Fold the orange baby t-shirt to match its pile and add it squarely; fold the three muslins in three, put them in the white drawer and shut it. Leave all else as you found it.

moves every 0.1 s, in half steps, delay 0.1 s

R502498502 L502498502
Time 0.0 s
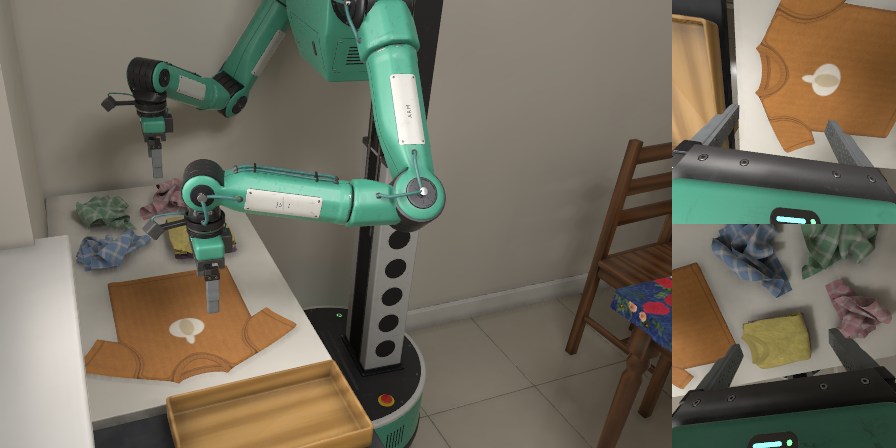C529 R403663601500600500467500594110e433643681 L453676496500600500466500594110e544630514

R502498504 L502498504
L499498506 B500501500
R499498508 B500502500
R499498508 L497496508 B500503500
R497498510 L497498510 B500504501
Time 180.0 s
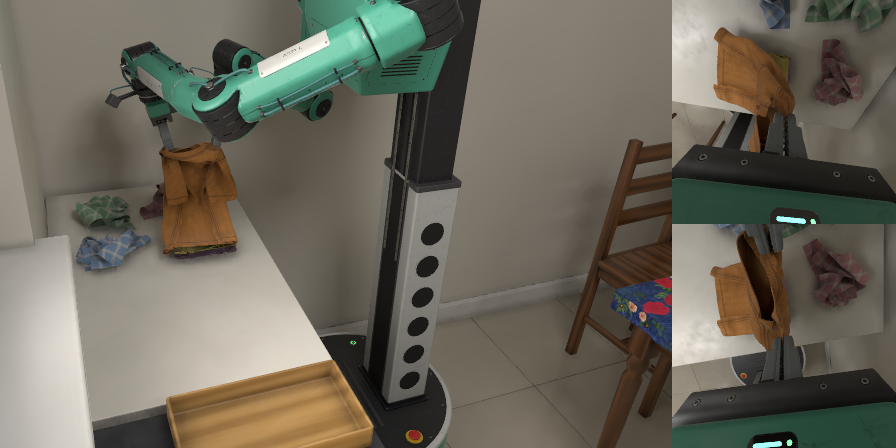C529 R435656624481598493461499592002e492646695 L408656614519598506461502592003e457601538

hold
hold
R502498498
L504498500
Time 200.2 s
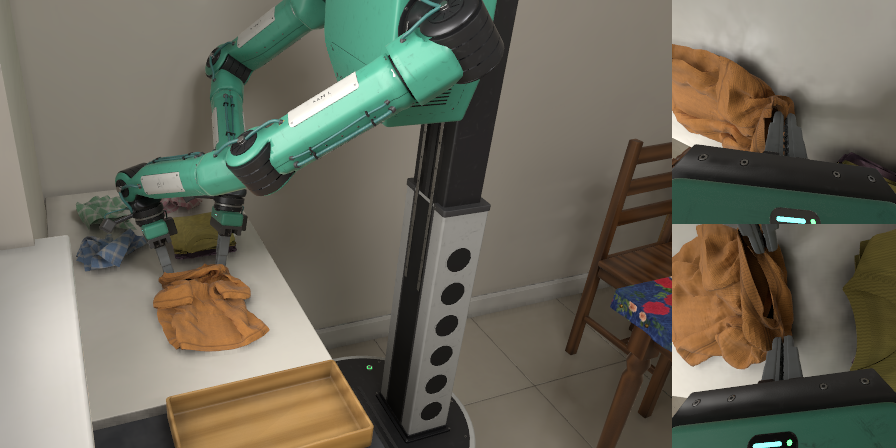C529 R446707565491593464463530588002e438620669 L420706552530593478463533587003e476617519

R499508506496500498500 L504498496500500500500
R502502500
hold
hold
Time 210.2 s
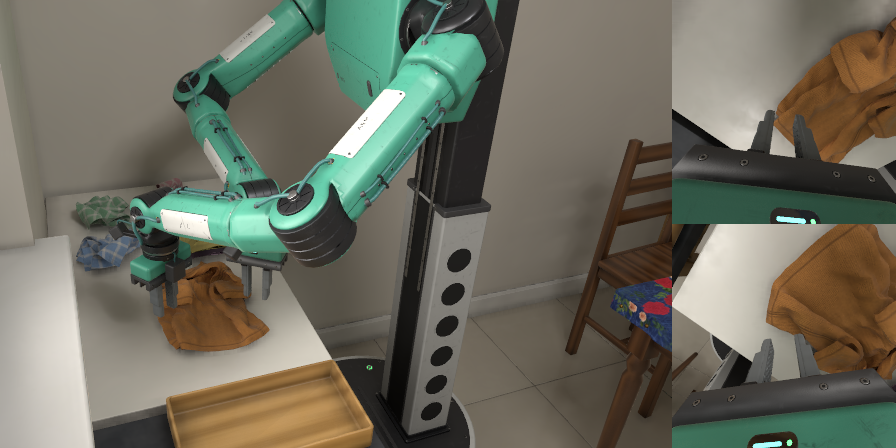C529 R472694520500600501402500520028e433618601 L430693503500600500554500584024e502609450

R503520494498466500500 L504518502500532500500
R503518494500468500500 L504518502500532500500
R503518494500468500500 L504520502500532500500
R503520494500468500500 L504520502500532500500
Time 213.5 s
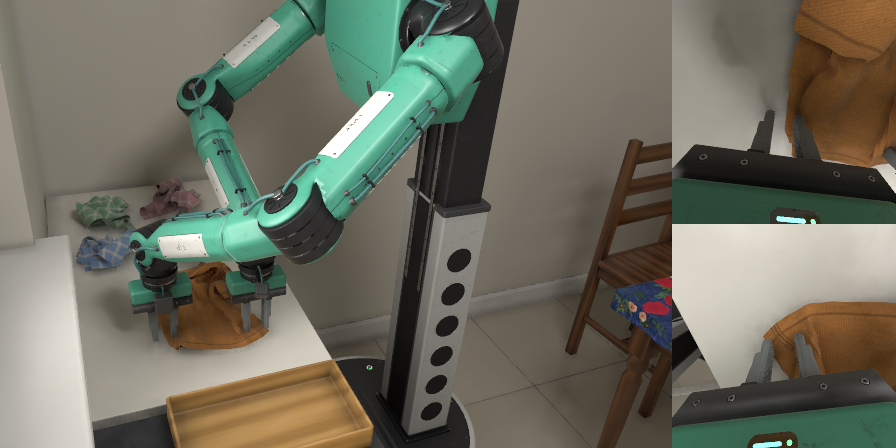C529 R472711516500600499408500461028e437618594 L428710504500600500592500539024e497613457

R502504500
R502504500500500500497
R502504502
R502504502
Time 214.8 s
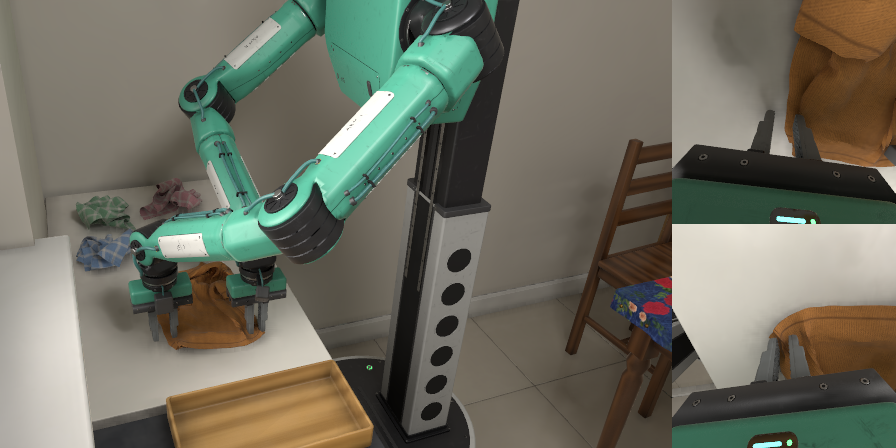C529 R472712516500600499408499461013e438619593 L428710504500600500592500539024e497613457

hold
hold
hold
R502502502500500500495
hold
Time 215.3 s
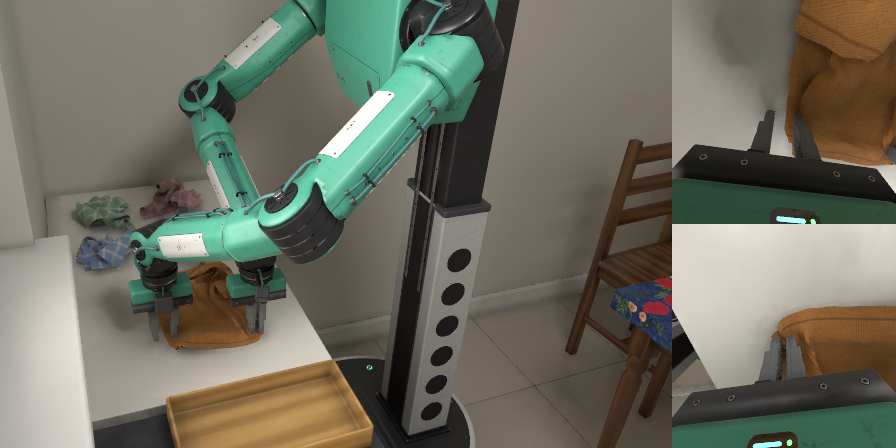C529 R472712516500600499408500461007e438619593 L428710504500600500592500539024e497613457

hold
R500504502
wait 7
L500500502
L500502502
L502502502
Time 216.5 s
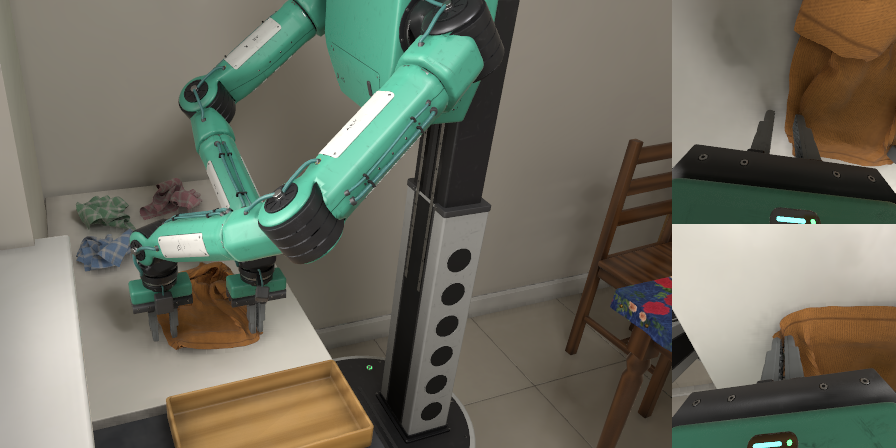C529 R472712516500600500408500461003e438619593 L428710504500600500592500539024e497613457

L502502502
hold
L498502500
L491502495
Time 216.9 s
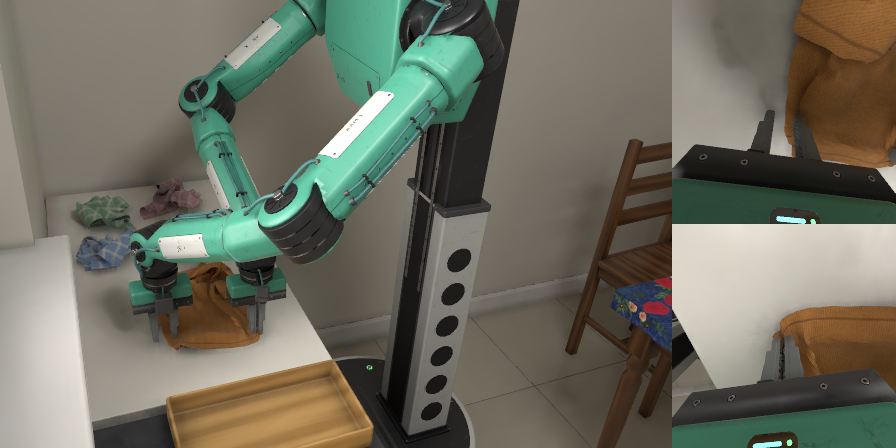C529 R472712516500600500408500461003e438619593 L428711504500600500592500539024e497613457

L485502494
L483502494
L485500494
L485500494
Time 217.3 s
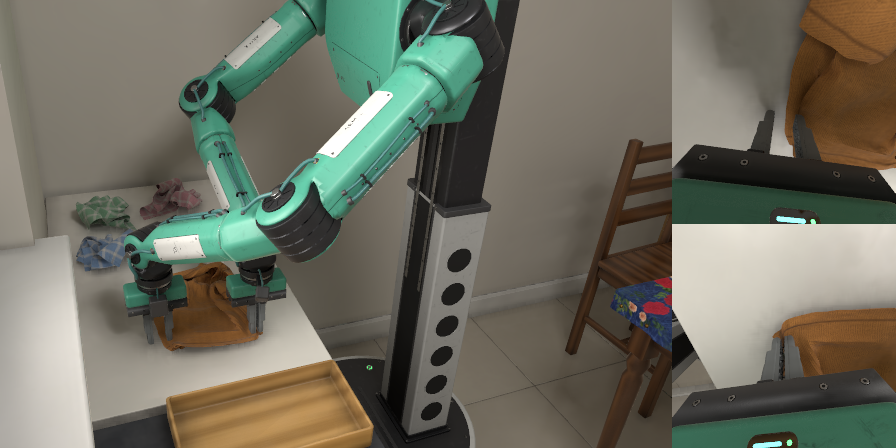C529 R472712516500600500408500461003e438619593 L425711503500600500592500539024e496613459

L485502492
L483500492
L483500492
L483502494
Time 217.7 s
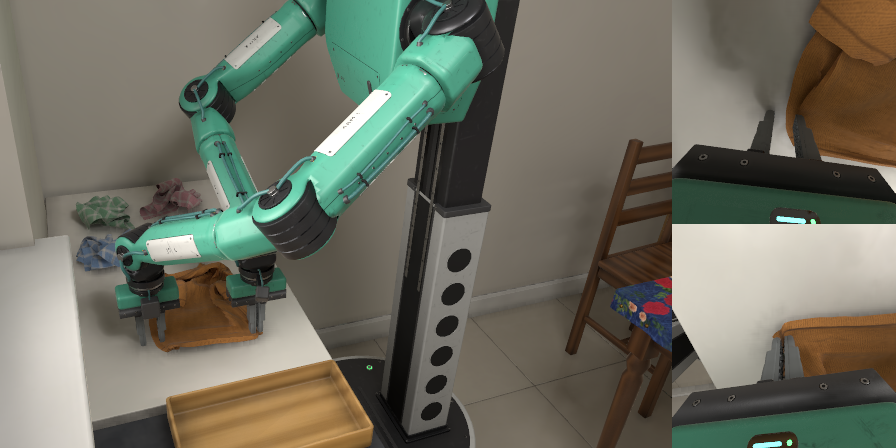C529 R472712516500600499408500461003e438619593 L422711501500600500592500539024e494613460

L485500494
L485498494
L489500495
L494500499
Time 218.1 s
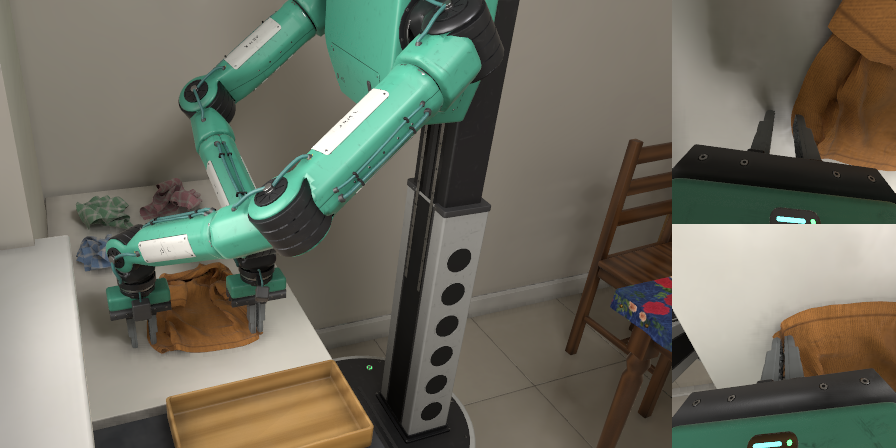C529 R472712516500600500408500461003e438619593 L418711499500600500592500539024e492613462

hold
hold
hold
L502494500
L502488498
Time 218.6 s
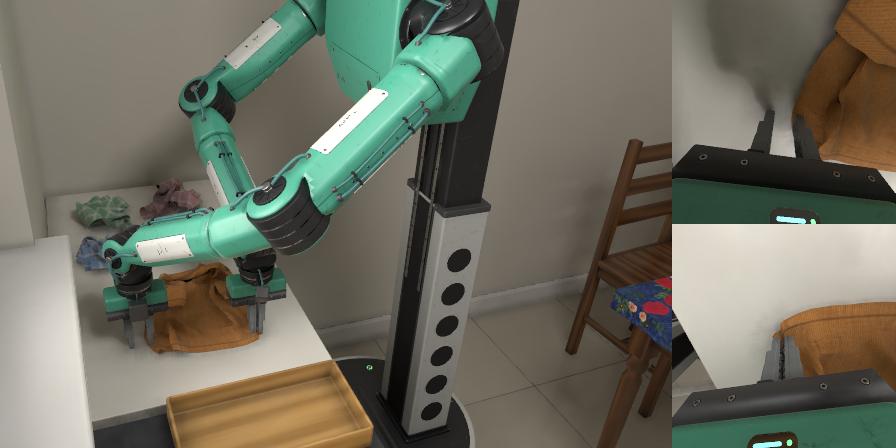C529 R472712516500600500408500461003e438619593 L417711499500600500592500539024e492613463

L502480498
L502476500500500500503
L502474500
L504474500
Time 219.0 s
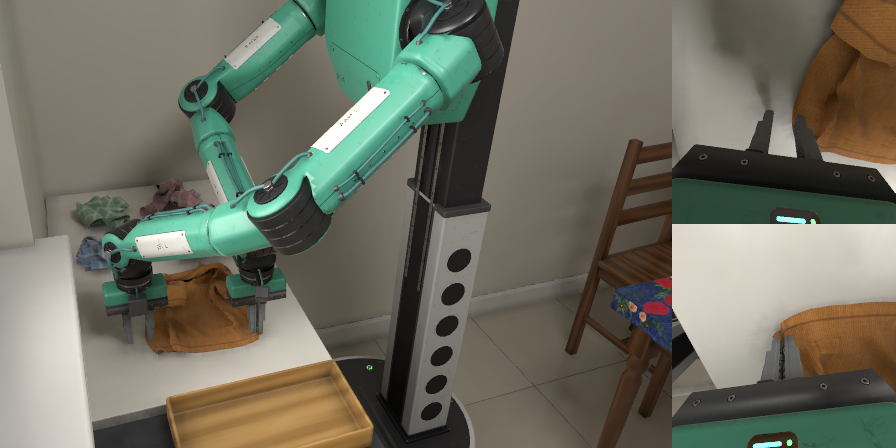C529 R472712516500600500408500461003e438619593 L418707499500600500592500539027e493612461

L502478502
L502484502
hold
L502496500
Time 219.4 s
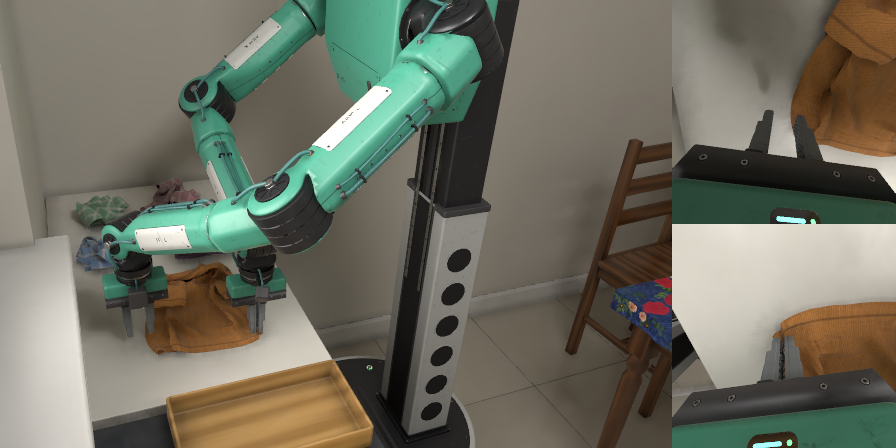C529 R472712516500600500408500461003e438619593 L418704499500600500592500539027e493610459

hold
hold
L508500497
L517502494
L525508493
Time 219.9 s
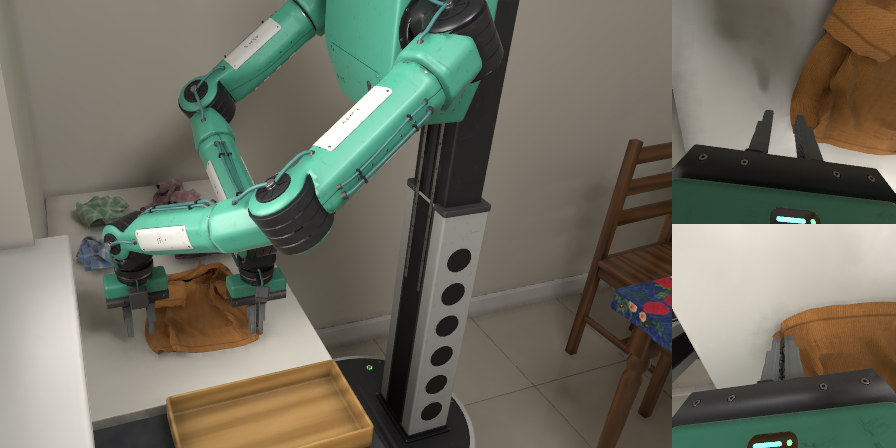C529 R472712516500600499408500461003e438619593 L419704498500600500592500539027e493610458

L525514493500502500500
L519520494
L510522497
L504520500
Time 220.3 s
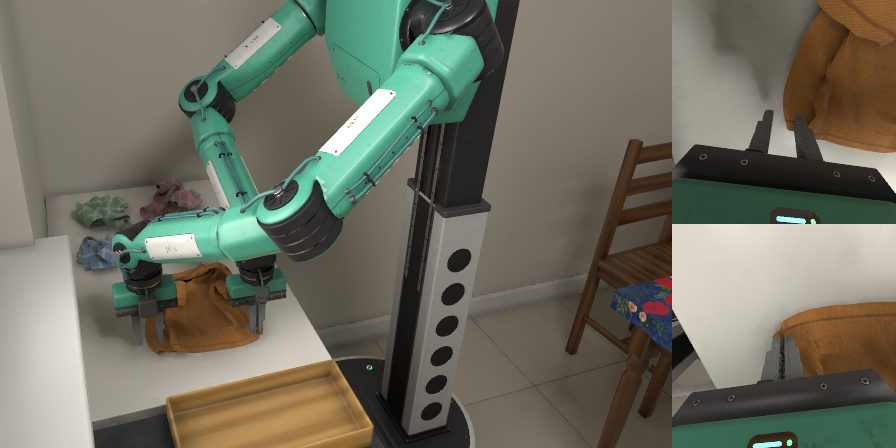C529 R472712516500600500408500461003e438619593 L423707496500600500592500538027e497611456

L500516500
L500508500
hold
hold
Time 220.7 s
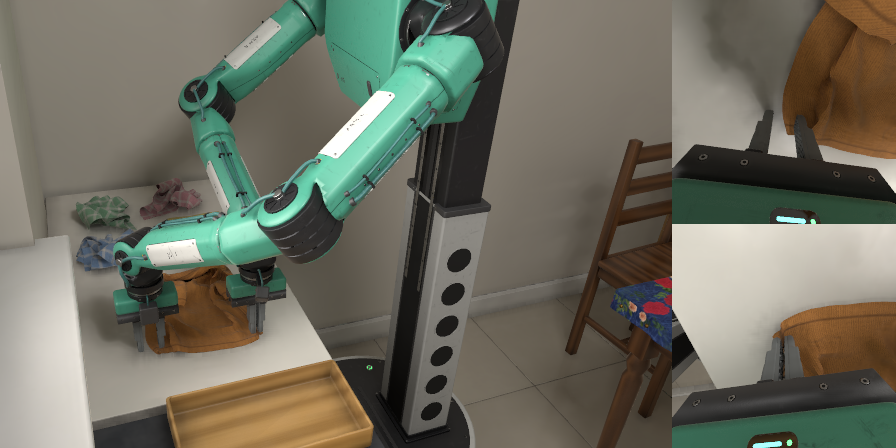C529 R472712516500600500408500461003e438619593 L423710496500600500592500538027e497613457

hold
L502500500
L502504502
L500506502
L500504502
L502504500
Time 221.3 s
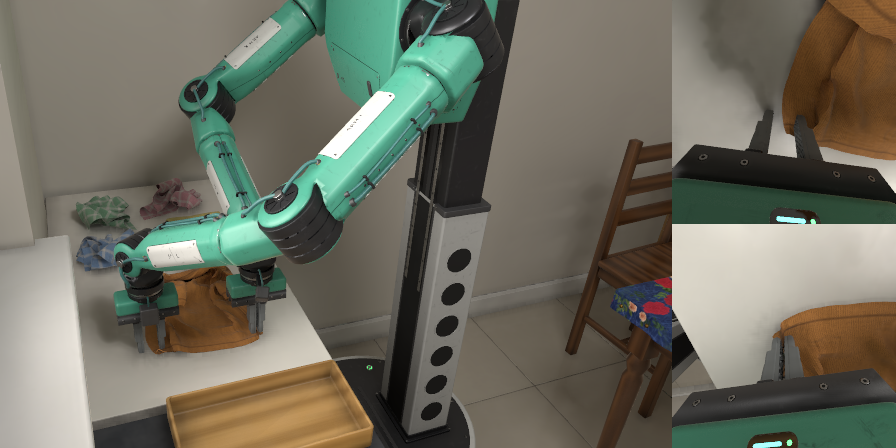C529 R472712516500600500408500461003e438619593 L423711496500600500592500538027e497613458

L502506502
hold
L502504502498500502493
hold
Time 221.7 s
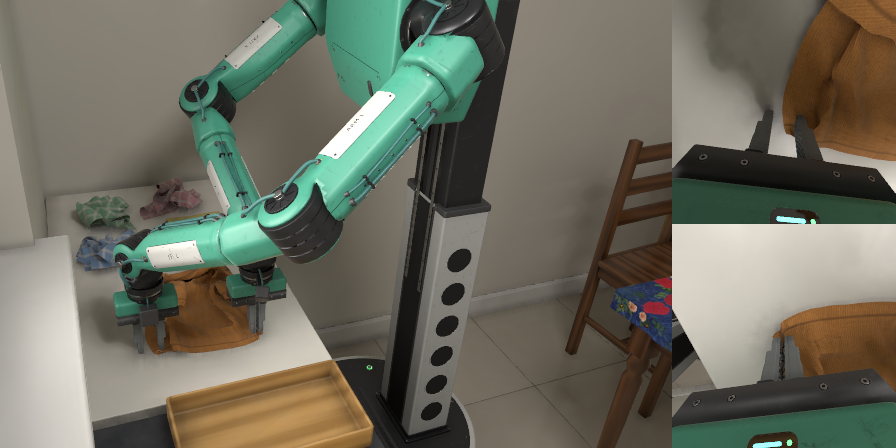C529 R472712516500600499408499461003e438619593 L423711496500600500592500538027e497614458

hold
L502504500500500500500
L502504500500500500493
hold
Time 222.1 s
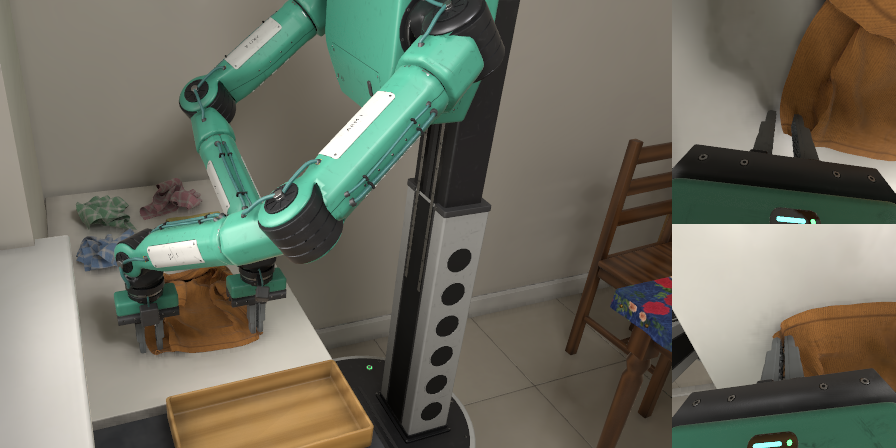C529 R472712516500600499408500461003e438619593 L423711496500600500592500538014e497614458

L500504500500500500493
hold
L502504500500500502495
hold
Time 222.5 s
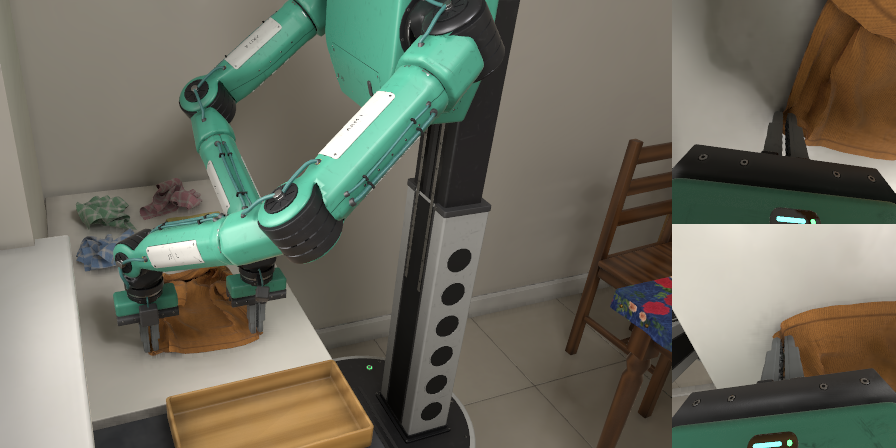C529 R472712516500600499408500461003e438619593 L423711496500600500592500538001e497614458

L502504502
hold
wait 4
R501490506 L502492502
R501476508 L500478504
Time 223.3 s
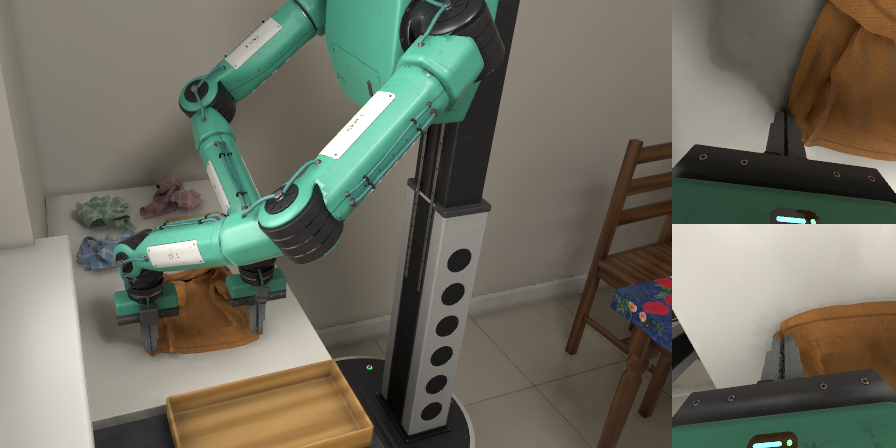C529 R472712516500600500408500461003e438619593 L423711496499600500592501538001e497614458

R503456510 L497460506500498498500
R502442514 L497444512
R500438518 L496440514
R498440518502500498500 L494440517
